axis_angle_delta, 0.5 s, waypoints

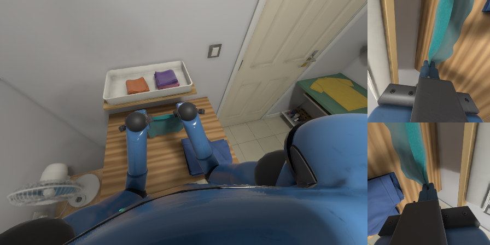R 521 -110 1072, 61 0 -79, 79 1 61, 5. L 523 86 1071, 61 -1 -79, -79 0 -61, 5. Base. Camera 99 -18 1630, 53 -14 -84, -26 -97 0

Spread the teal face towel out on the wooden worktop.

right position: -1.9 2.3 0.0; rotation: 0.24 0.97 -0.09 0.5; gripper: 0.3
left position: -2.0 2.3 0.0; rotation: 0.19 0.97 -0.13 0.5; gripper: 0.3
base: 0.0 0.0 0.0
